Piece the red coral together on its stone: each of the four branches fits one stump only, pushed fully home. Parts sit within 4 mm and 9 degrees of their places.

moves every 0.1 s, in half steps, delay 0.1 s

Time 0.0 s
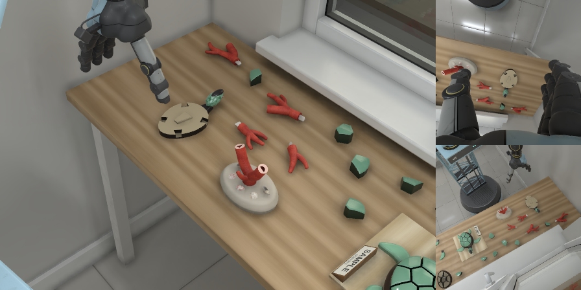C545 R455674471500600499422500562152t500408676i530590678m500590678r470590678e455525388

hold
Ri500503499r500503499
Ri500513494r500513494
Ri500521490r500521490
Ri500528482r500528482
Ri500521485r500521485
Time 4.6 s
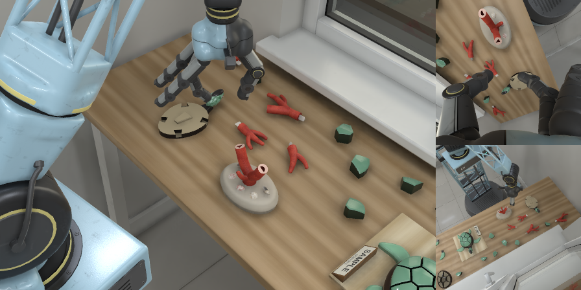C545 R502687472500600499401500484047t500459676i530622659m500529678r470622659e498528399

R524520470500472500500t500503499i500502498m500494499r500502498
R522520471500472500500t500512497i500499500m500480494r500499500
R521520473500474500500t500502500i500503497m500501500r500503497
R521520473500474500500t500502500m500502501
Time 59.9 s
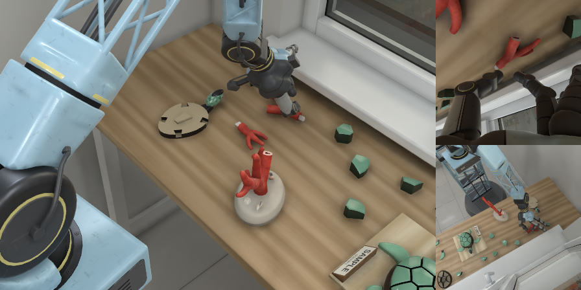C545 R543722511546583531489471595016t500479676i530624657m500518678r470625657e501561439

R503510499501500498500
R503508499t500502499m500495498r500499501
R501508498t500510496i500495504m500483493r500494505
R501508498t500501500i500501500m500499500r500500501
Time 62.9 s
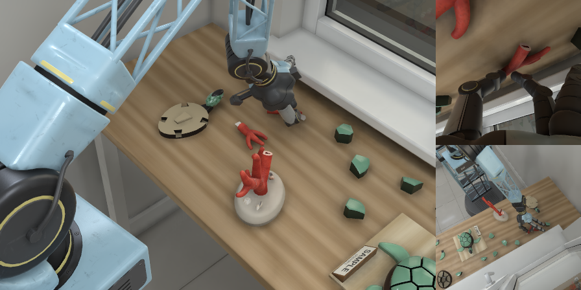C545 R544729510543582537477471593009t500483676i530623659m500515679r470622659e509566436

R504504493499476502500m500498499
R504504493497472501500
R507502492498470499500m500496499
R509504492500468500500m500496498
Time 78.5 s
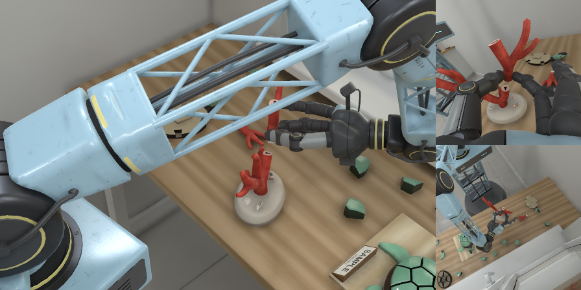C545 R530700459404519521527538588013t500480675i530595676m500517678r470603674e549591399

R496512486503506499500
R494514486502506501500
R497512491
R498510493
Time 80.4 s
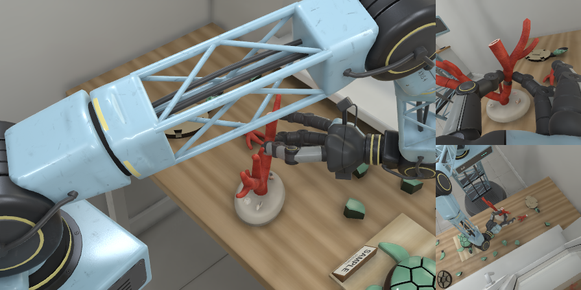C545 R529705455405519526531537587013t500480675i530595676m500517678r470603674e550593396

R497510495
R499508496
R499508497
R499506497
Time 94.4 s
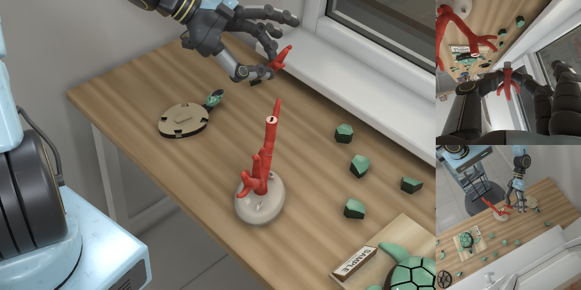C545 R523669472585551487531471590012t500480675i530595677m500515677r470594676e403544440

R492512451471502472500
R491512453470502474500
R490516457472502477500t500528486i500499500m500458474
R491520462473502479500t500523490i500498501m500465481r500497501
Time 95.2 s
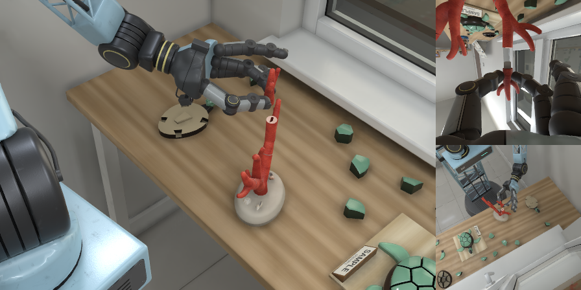C545 R520676458594521474528493596013t500479676i530590678m500515678r470590678e388569452

R499522496
R500516500i500503499r500502499
R502508501
hold
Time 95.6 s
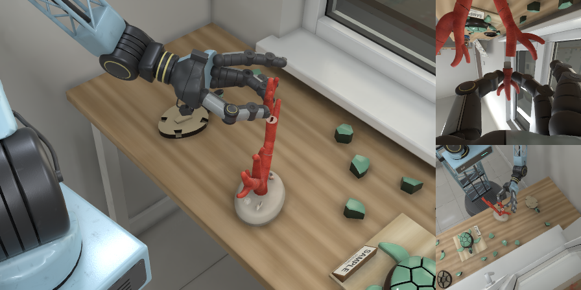C545 R520679458594520474528494596013t500479676i530594677m500516678r470593677e388573454

hold
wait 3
R499498502
hold
hold
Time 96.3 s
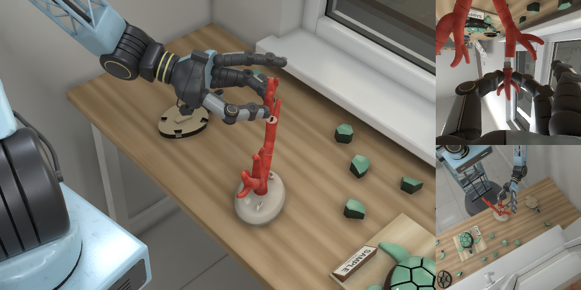C545 R520679458594521474528494596013t500479676i530594677m500516678r470594677e388573454

hold
R504502499503498499500
R509502499507498498500
R511504499508500496500
R511504499507500498500
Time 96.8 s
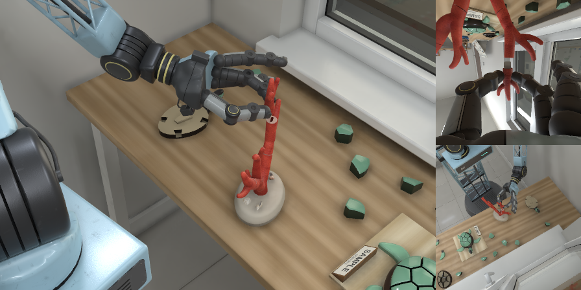C545 R521679458595520475527491596013t500479676i530594677m500516678r470594677e387575455

hold
R503502499
hold
hold
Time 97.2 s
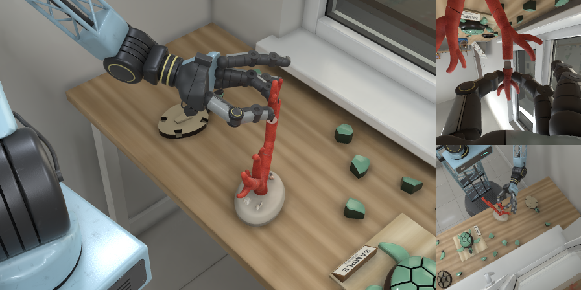C545 R523680458595520476527489596013t500479676i530594677m500516678r470594677e387576455

R500500500
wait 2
R500502500
R500504500
R500504500501500498500
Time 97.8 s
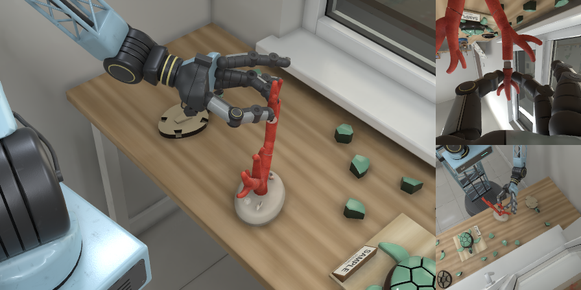C545 R522680458595520476527489596013t500479676i530594677m500516678r470594677e387576455

R500504500
R500504500
R500506500
R501506498
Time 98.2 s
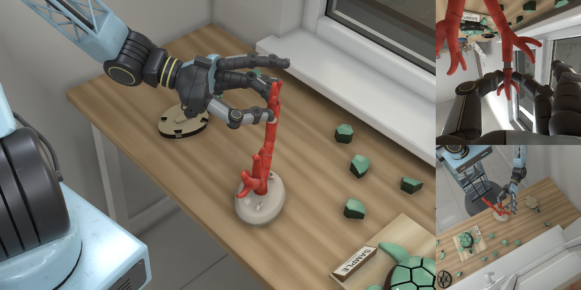C545 R522681458595519476527488596013t500479676i530594677m500516678r470594677e386578456

R500506500
R500506500
R500510500
R500510500
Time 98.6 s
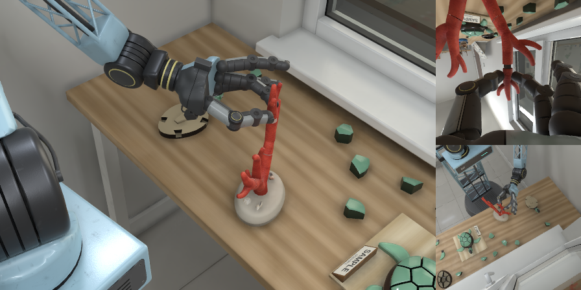C545 R522683458595520476527488596013t500479676i530594677m500516678r470594677e386579457

R500510500
R502508501
R501506498
R501504498
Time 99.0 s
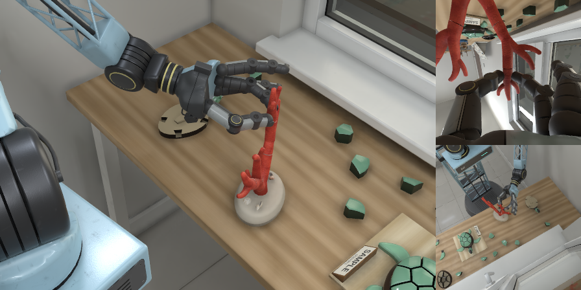C545 R523685458595519476527488596013t500479676i530594677m500516678r470594677e386581458

R500502500
hold
R500502500t500516493m500474487r500501499
Rt500519492m500469484
Rt500522490m500465481
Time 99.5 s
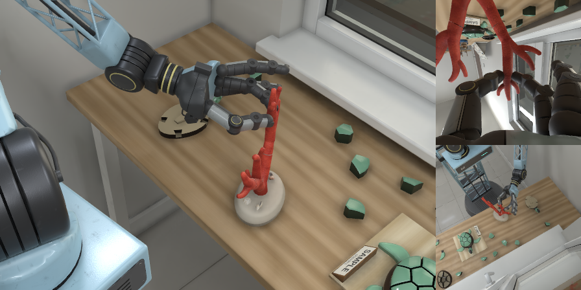C545 R522685458595519476527488596012t500480675i530594677m500515678r470594676e386581458

Rt500525489m500462478
Rt500528486m500458474
Rt500529486m500457473
R500500500
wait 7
Rt500527487m500458475
Rt500513495m500478490
Rt500499500m500499500
Rm500501500
hold
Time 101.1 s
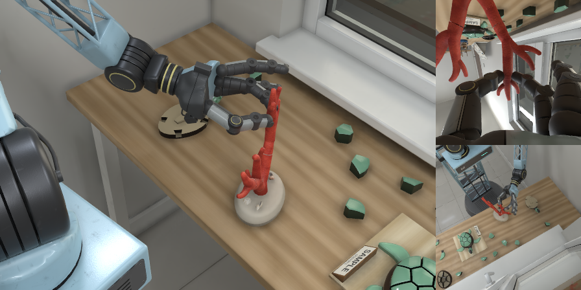C545 R522685458595519476527488596015t500478676i530594677m500517678r470595676e386581457

Rt500500499
Rt500499500m500500499
Rt500495500i500504498m500505500r500504498
Rt500490500i500516491m500511500r500517491
Rt500486500i500517491m500514500r500520489
Rt500487500i500516490m500513500r500517490
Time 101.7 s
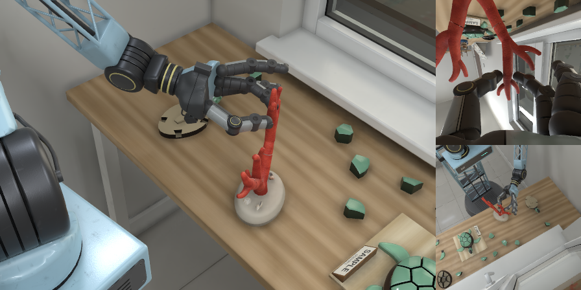C545 R522685458595520476527488596028t500473676i530602673m500524678r470603672e386581457

Rt500488500i500515489m500512500r500514490
Rt500488500i500513490m500511500r500511492
Ri500510492m500509500r500508493
Ri500506495m500506500r500505496
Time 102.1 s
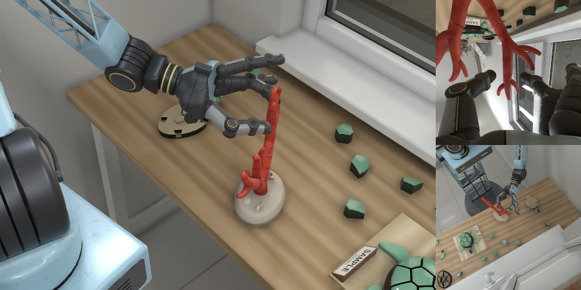C545 R522685458595520476527488596056t500459676i530620660m500538678r470621660e386581457

hold
Rt500499500
R496500501
R486502504
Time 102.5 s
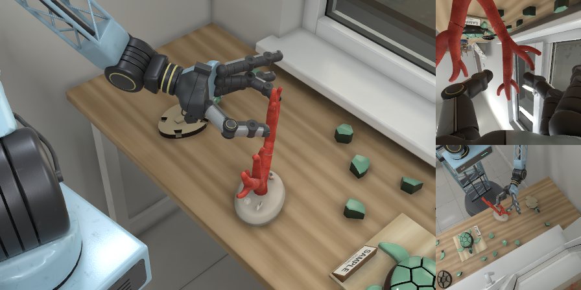C545 R522685458595520476527488596064t500455676i530624657m500542678r470625657e386581457

R474502509
R465500510
R454490513
R445476516
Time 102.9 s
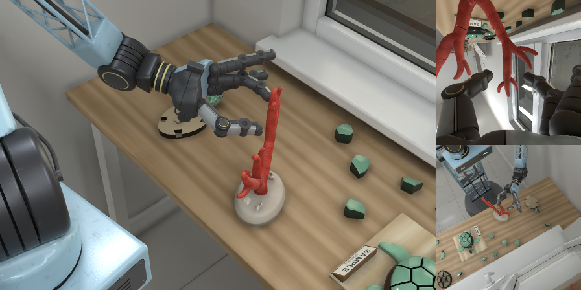C545 R517685460595520476527488596064t500455676i530624657m500542678r470625657e383579455

R440458519
R442440518
R452436514
R464442510500502500500
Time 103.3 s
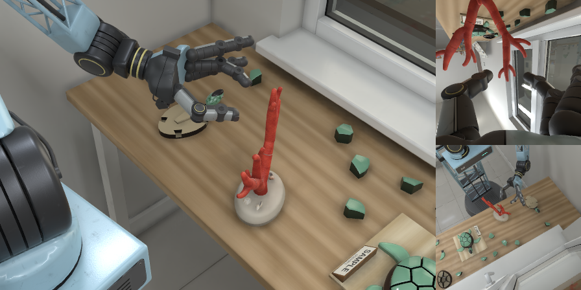C545 R505676464595520476527488596064t500455676i530624657m500542678r470625657e380566446

R475456507
R481468507
R486478504
R491484503
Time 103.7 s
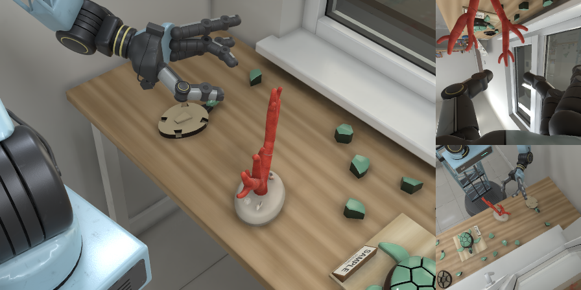C545 R500667465595520475527488595064t500455676i530624657m500542678r470625657e380559441

R495488503
hold
hold
hold
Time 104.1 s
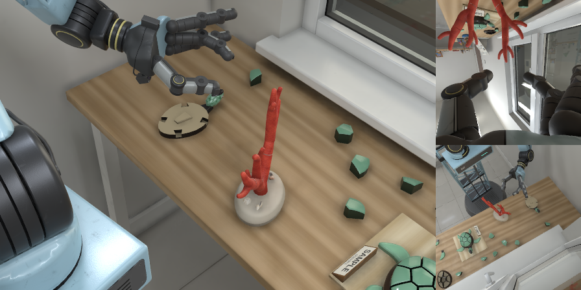C545 R498665466595520475527488595064t500455676i530624657m500542678r470625657e380558440

hold
hold
hold
hold
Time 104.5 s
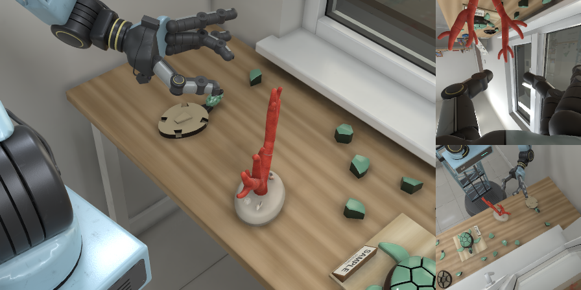C545 R499665466595520475527488595064t500455676i530624657m500542678r470625657e380558440

hold
hold
hold
hold
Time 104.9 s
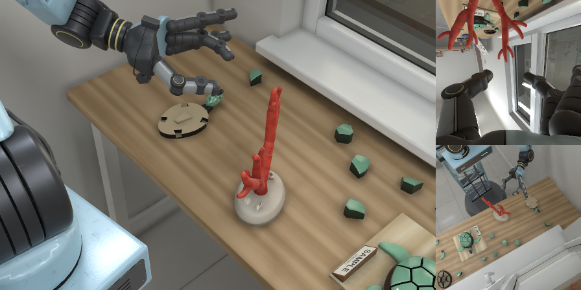C545 R499665466595520475527488595064t500455676i530624657m500542678r470625657e380558440

done
